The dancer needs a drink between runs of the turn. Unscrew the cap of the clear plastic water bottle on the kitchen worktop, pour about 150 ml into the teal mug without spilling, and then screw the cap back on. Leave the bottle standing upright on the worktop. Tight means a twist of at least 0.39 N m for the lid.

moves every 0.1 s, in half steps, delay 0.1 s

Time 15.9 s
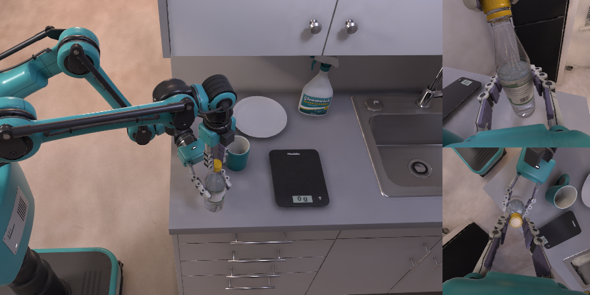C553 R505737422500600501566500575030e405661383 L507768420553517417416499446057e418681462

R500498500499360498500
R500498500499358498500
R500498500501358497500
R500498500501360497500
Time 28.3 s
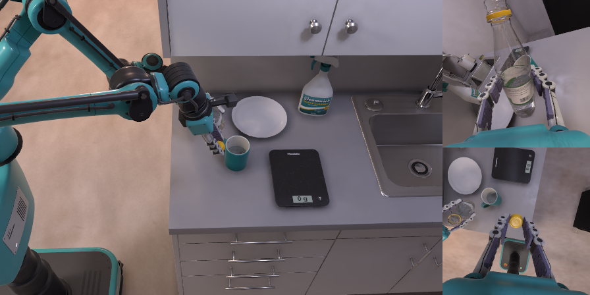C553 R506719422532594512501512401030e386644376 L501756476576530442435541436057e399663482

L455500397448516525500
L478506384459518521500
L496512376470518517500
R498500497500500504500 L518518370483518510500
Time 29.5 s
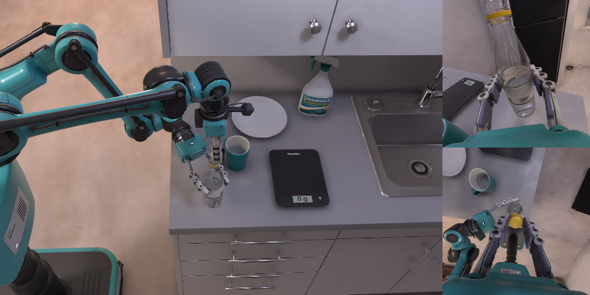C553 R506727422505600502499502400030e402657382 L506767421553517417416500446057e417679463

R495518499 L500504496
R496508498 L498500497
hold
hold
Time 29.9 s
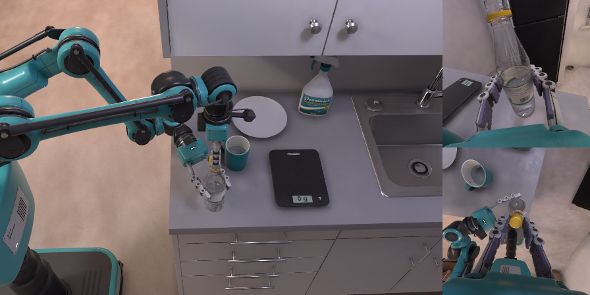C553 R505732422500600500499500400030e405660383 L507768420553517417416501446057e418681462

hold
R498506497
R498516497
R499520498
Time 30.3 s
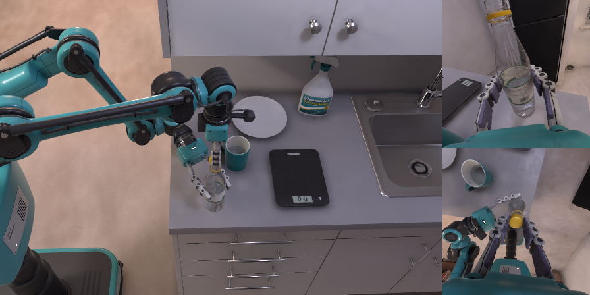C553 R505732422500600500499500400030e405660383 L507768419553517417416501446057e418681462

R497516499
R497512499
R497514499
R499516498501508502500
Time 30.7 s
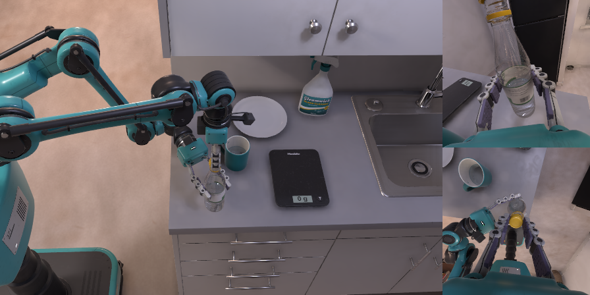C553 R505735422501600500499500400030e405661383 L506768420553517417416501446057e418681462

R501516497502520503500
R500516500504544502500
R499516498503570501500
R499516498503596501500 L499498498499500503500
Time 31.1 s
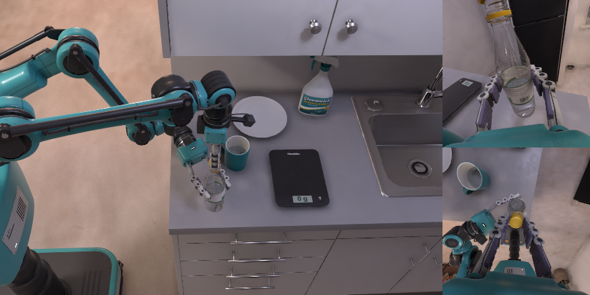C553 R505735422501600499488500401030e405661383 L506768419553517417416501446057e418681462

R499516498503614501500
R500518500503624501500
R498518501503628501500
R498518501503628501500
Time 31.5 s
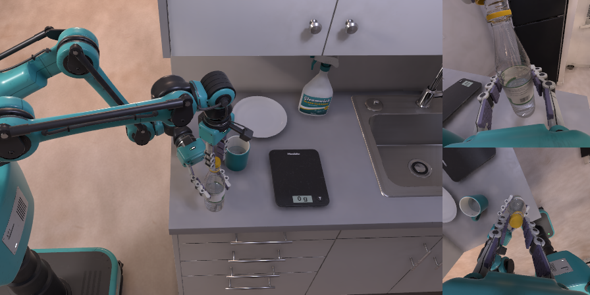C553 R506735421501600500431500428030e405661383 L506768419553517417416502446057e418681462

R498518501503628501500
R498518501503628501500
R498518501503628501500
R499518503503628501500
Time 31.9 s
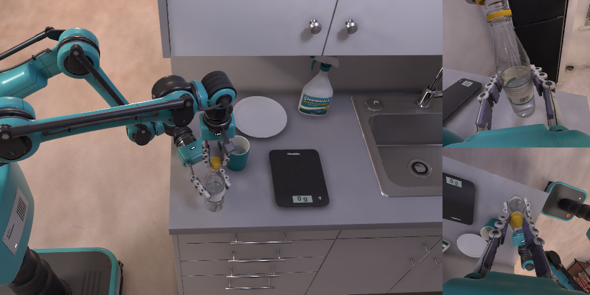C553 R505735421500600499400500497030e406661383 L506768420553516417416501447057e418682462

R499518503502628499500
R499512503502626499500
R499506503501626497500
R499506503501626497500
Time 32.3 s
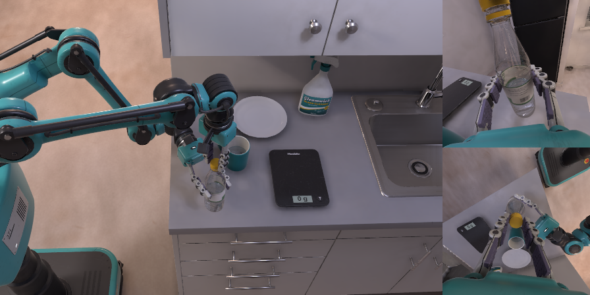C553 R505736421499600500427499568030e406662383 L507768420553517417416500446057e418681462

R501506502501626497500
R500506500500626500500
R500506500500626500500
R502506499500628500500
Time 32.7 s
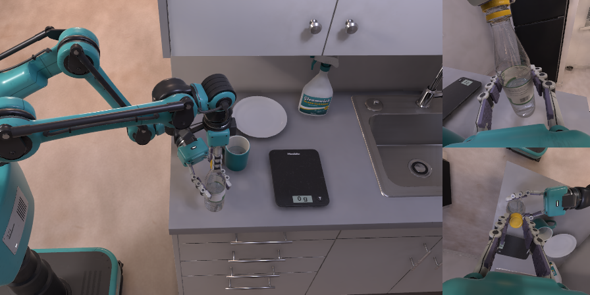C553 R505736422500600500495500600030e405661383 L507768420553517417416500446057e418681462

R500504500500628500500
R499504498500626500500
R499504498500624500500
R499504498500616500500
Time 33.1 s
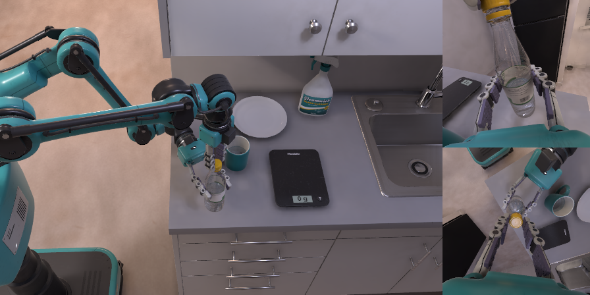C553 R505737422500600501567499574030e405661383 L507768420553517417416500446057e418681462

R499504498501606502500
R499504498501586502500
R499504498501570502500
R499504498501552502500
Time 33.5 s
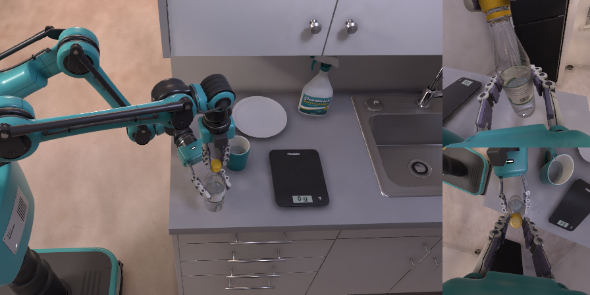C553 R505737422501600500598499518030e405661383 L507768420553518417416500446057e418681462

R499504498501538502500
R498504497501522502500
hold
hold
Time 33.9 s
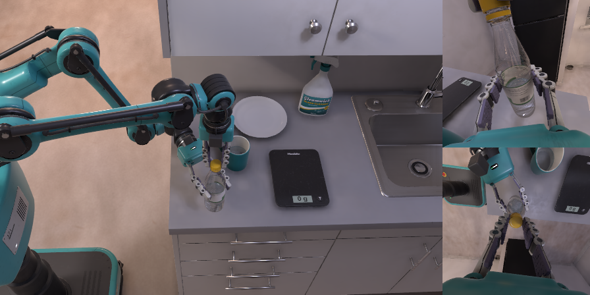C553 R506737422501600500600499492030e405661383 L507768420553518417416500446057e418681462

hold
R497504499501520502500
R497504499501536502500
R497504499501534502500
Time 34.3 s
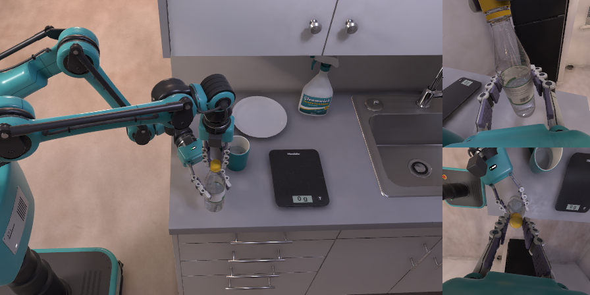C553 R506737422501600500599499488030e405661383 L507768419553518417416501446057e418681462

hold
hold
hold
R496504498501520502500
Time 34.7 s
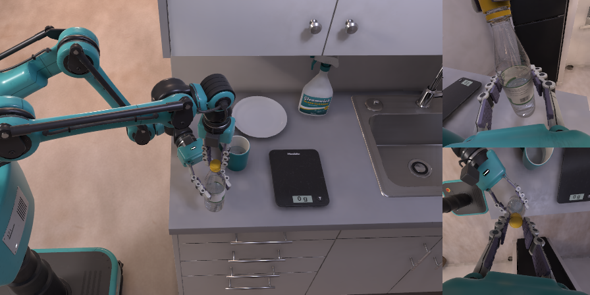C553 R506737422501600500597499474030e405661383 L507768419553517417416501446057e418681462

R496504498501536502500
R496504498501534502500
hold
hold
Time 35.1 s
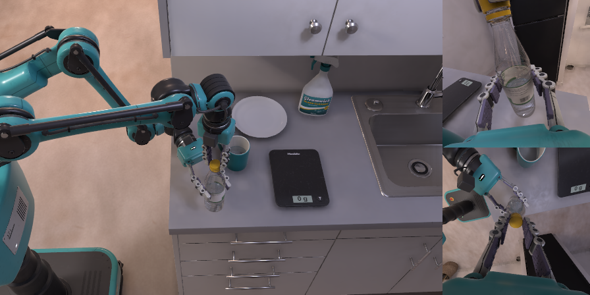C553 R505737422501600500591499460030e405661383 L506768419553517417416501446057e418681462

hold
R497504499502520503500
R497504499502536503500
R497504499502534503500
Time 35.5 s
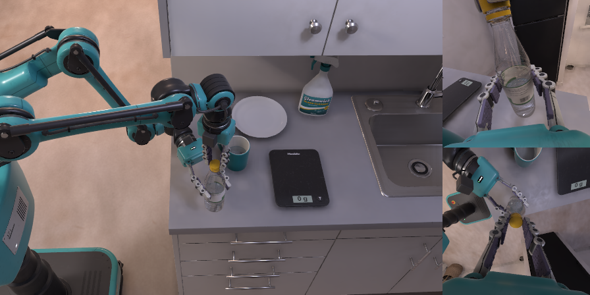C553 R506737422501600500589499455030e405661383 L506768419553517417416501446057e418681462

hold
hold
hold
R496504498501520502500
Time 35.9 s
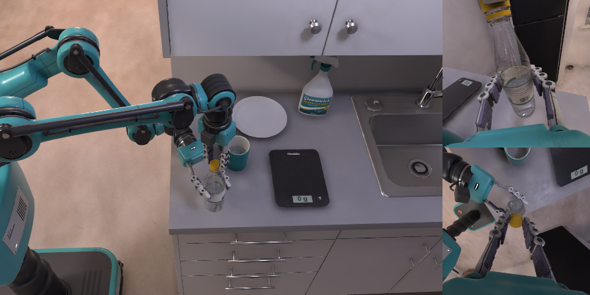C553 R506737422501600500582499442030e405661383 L506768419553517417416501446057e418681462

R496504498501536502500
R497504499501532502500
R497504499502518503500
hold
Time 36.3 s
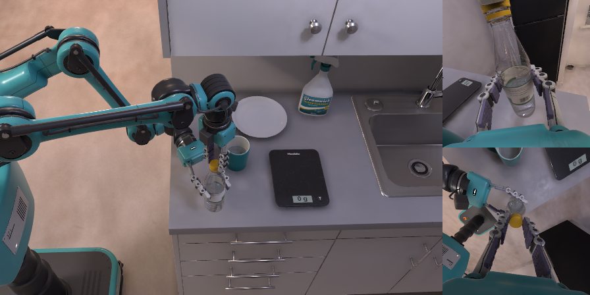C553 R506737422501600499572499431030e405661383 L506768419553517417416501446057e418681462

hold
hold
R495504499503520501500
R496504500503536501500
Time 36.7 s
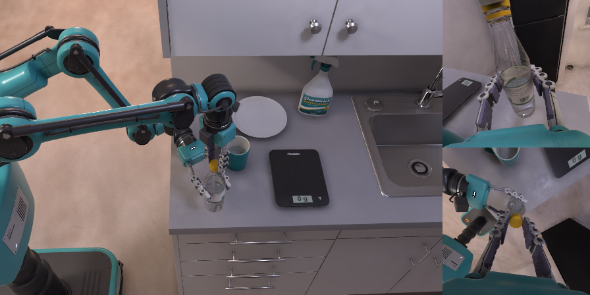C553 R506737422501600499570499429030e405661383 L506768419553517417416501446057e418681462

R496504500501532502500
R497504499502518503500
hold
hold
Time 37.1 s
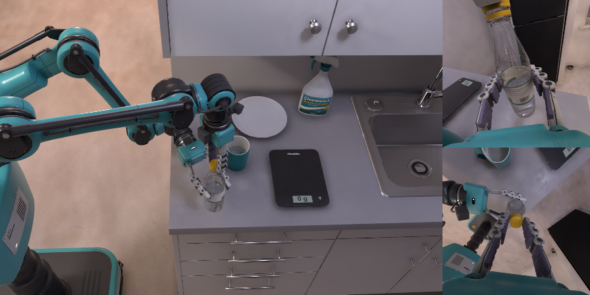C553 R506737422501600499558499418030e405661383 L506768420553517417416501446057e418681462

R496504500
R496504500503500501517
R496500500
R497496499
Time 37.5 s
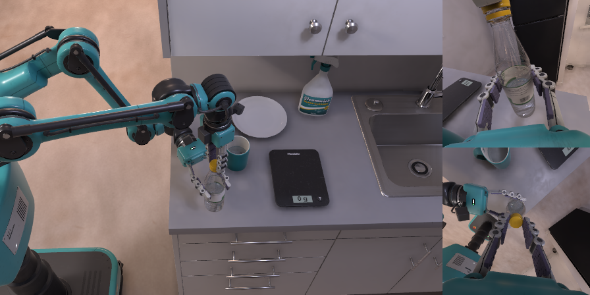C553 R506737421501600499557499418030e405661383 L506768419553517417416501446057e418681462

hold
R498492497501496502500
R496496498500476500500
R496496498500450500500
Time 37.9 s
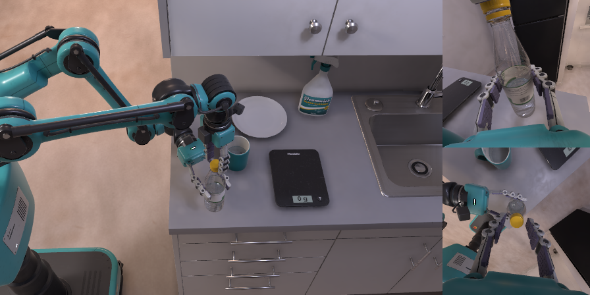C553 R506737422500600500557500418047e405661383 L507768419553517417416500446057e418681462

R497496499500416500500
R499496498500390500500
R499496498500374500500
R498498497500368500500
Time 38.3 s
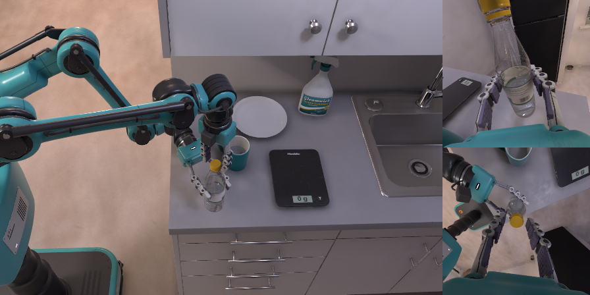C553 R506737422500600500587500451047e405661383 L507768419553517417416500446057e418681462

R498498497500366500500
R498498497500364500500
R496496498500364500500
R496496498499366498500
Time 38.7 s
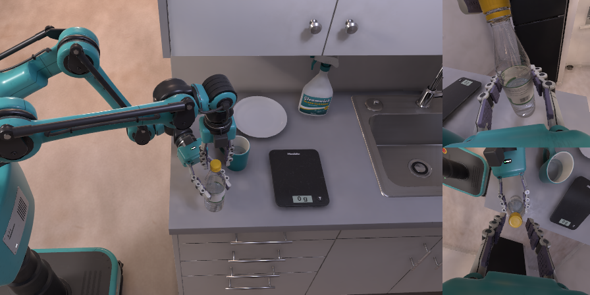C553 R506737422500600500595500531047e406661383 L507768419553517417416500446057e418681462

R497496499499366498500
R499496498500366500500
R499496498500366500500
R498498497500366500500
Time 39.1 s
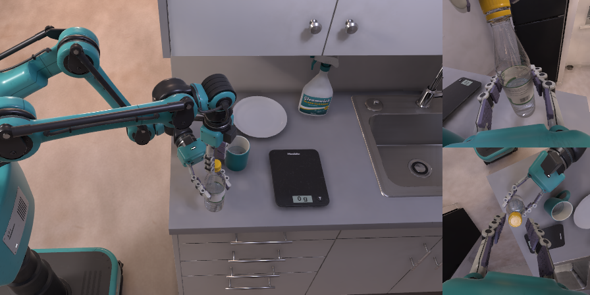C553 R506737422500600500541500591047e405661383 L507768419553517417416500446057e418681462

R496498498500366500500
R496496498500366500500
R497496499500366500500
R499496498500368500500
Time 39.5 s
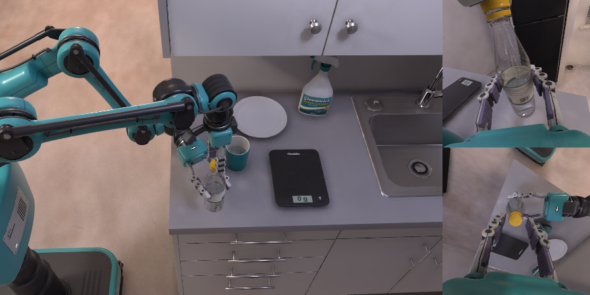C553 R506737422500600500460500592047e405661383 L507768419553517417416500446057e418681462

R499498498500388500500
R498498497500414500500
R496498498502450499500
R496496498502478499460
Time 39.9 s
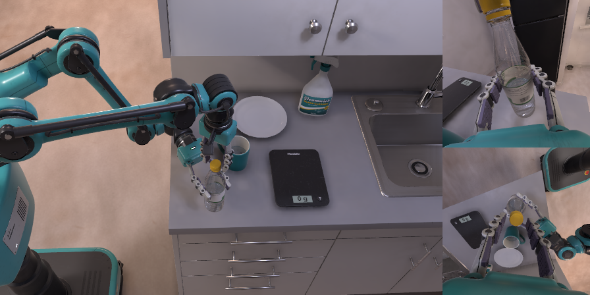C553 R506737422500600500410500544047e406662383 L507768419553518417416500446057e418680462

R498496497499494498460
R498496497499500498460
R499496498500500500462
hold
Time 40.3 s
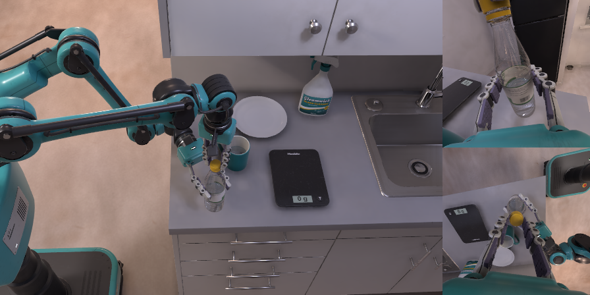C553 R506737422500600500406500534030e405661383 L507768419553517417416500446057e418681462

hold
R497498499500502500500
R497498499500512500500
R497498499500526500500
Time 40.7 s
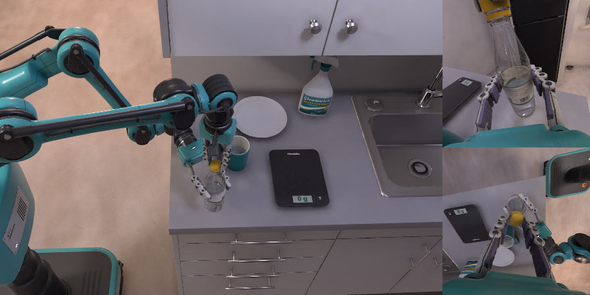C553 R506737422500600500406500535030e406661383 L507768419553517417416500446057e418681462

R497500499502550499500
R497500499502574499500
R497500499500600500500
R497500499501620502500
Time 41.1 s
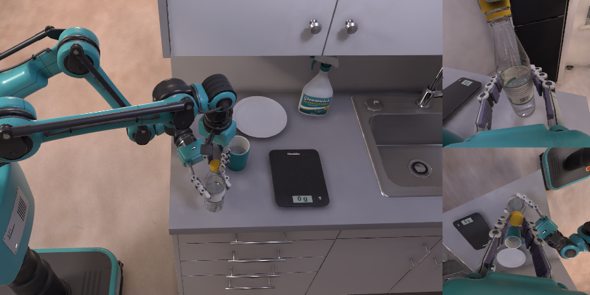C553 R506737422500600500419500558030e405661383 L506768420553517417416500446057e418681462

R497500499501630502500
R497500499503634501500
R497500499502638499500
R497500499503640501500
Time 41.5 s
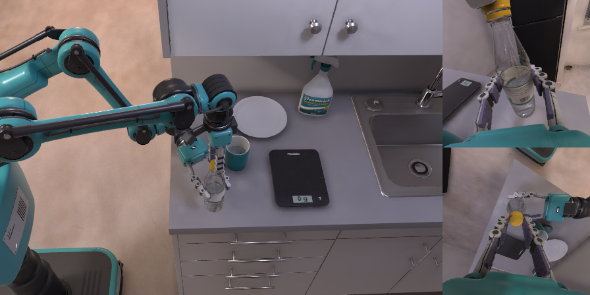C553 R506737421500600500479500598030e405661383 L506768420552517416415500448057e418681463

R497500499502644499500
R497500499503642501500
R498502501500628500500 L503498498500490500500
R497502499501604502500
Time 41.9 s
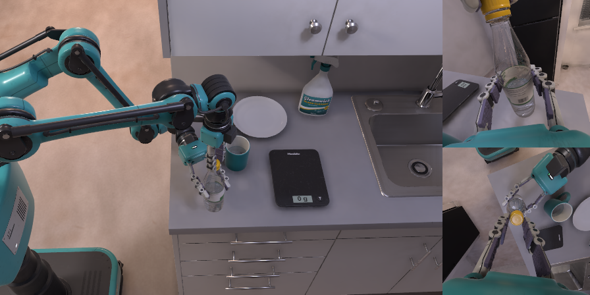C553 R506737421500600500557500582030e405661383 L506768420549517415413500450057e418681463

R498500501502568499500
R500500500502538499500
hold
R500500500502512499500
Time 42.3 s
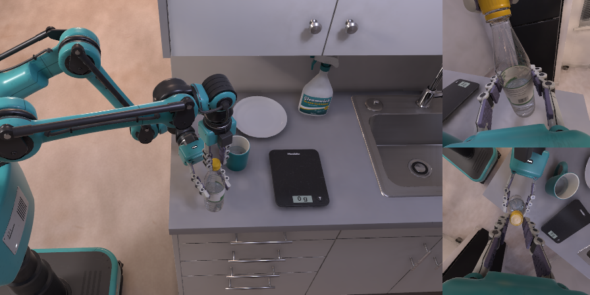C553 R505737421500600500586500551030e406662383 L506768420549517415413499450057e418682463

hold
R497500499502510499528
hold
hold
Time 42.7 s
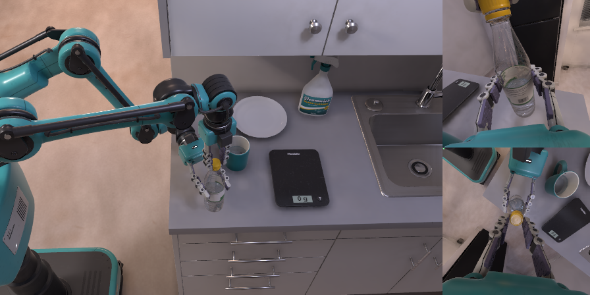C553 R506737421500600500587500550030e406662383 L506768420549517415413499450057e418682463

hold
hold
hold
L498500497500500500540
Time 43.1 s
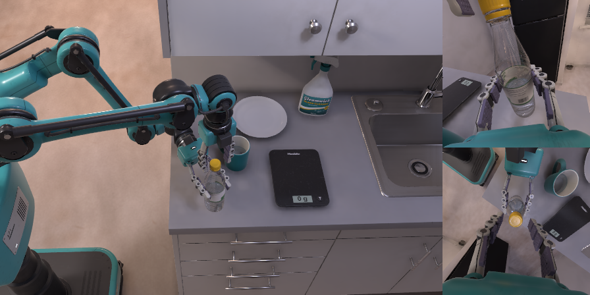C553 R506737422500600500588500547058e406661383 L507768420553518417416500446057e418680462

R499492498 L498500497500500500540
R498482497 L498498497500500500540
R495464496502500496500 L496498500497500499540
R490446494504500491528 L492496507497500499540
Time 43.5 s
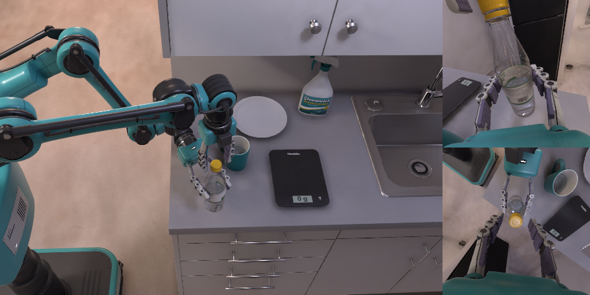C553 R506736422500600500589500546058e406661383 L507769419553518417416500447070e418681462

R476430491507500480500 L482492524500500500522
R462424485512500468540 L471486542
R450424480514500460540 L458474563506500503500
R446432478516500459536 L449460575510500506500
